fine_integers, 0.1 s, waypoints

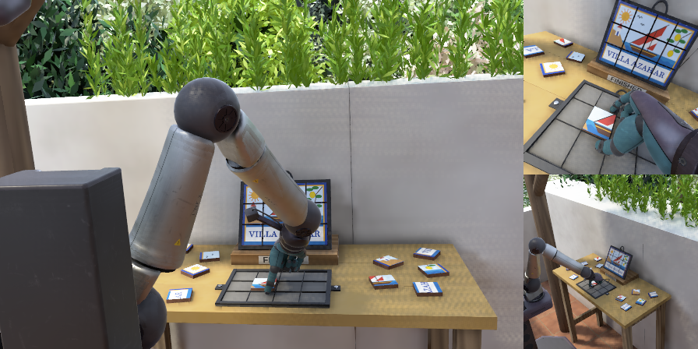R 455 -164 20, 0 35 -94, 100 2 1, 43, tips 17 6 125, 15 84 126, 6 44 65, -10 42 57, -22 41 52. Base. Camera -634 -350 500, 96 17 -20, 16 -98 -6
45488,-16440,1962,-20067,-20502,-3786,4285,1679,629,12468,1513,8440,12584,617,4387,6527,-1015,4218,5736,-2191,4137,5230,0,0,0

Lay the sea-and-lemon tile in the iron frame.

45526,-16517,1963,-20126,-20573,-3726,4316,1547,646,12463,1486,8622,12583,617,4339,7277,-1021,4122,6135,-2139,3981,5725,-65,-65,1
